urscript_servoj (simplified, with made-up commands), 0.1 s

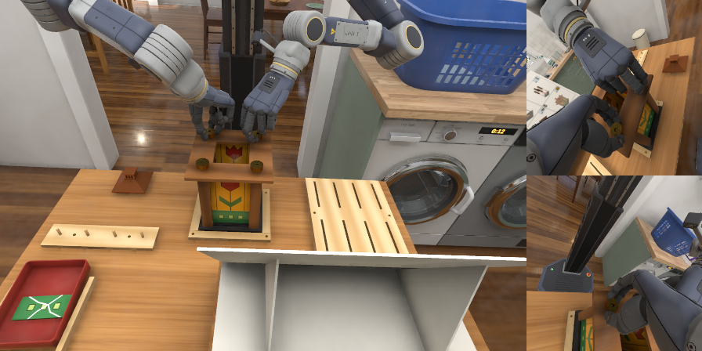R joints 24 69 -92 75 106 -89 -100, 393 -52 186, 0 -1 -100, -86 51 -1, 19, tips 14 29 124, 24 63 125, 6 63 124, -9 40 62, -21 39 56. L joints 57 46 -103 117 32 -65 22, 392 58 187, 0 0 -100, -76 65 1, 19, tips 16 -30 124, 23 -63 125, 6 -64 124, -10 -40 63, -21 -39 56. Torso joints 756. Base. Camera 973 46 577, -74 4 -67, 0 100 6
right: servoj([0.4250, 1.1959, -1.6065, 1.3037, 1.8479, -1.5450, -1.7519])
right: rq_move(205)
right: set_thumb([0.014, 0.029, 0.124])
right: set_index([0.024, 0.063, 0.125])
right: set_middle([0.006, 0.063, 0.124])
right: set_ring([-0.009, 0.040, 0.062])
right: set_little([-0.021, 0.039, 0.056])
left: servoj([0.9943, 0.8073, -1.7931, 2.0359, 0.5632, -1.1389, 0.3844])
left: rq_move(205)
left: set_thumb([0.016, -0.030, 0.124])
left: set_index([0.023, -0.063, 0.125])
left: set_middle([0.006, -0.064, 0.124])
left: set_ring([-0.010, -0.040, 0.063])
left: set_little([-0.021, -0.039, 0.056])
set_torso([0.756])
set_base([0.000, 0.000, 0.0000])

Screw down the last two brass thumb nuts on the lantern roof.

right: servoj([0.6007, 1.1525, -1.6265, 1.4695, 1.7937, -1.3274, -1.4033])
right: rq_move(245)
right: set_thumb([0.017, 0.049, 0.118])
right: set_index([0.023, 0.055, 0.122])
right: set_middle([0.006, 0.056, 0.121])
right: set_ring([-0.010, 0.040, 0.059])
right: set_little([-0.020, 0.039, 0.055])
left: servoj([0.9571, 0.9985, -1.7744, 1.9196, 1.0462, -0.9582, -0.1363])
left: rq_move(246)
left: set_thumb([0.016, -0.051, 0.118])
left: set_index([0.022, -0.054, 0.122])
left: set_middle([0.006, -0.057, 0.122])
left: set_ring([-0.010, -0.040, 0.060])
left: set_little([-0.020, -0.039, 0.055])
set_torso([0.755])
set_base([0.000, 0.000, 0.0002])
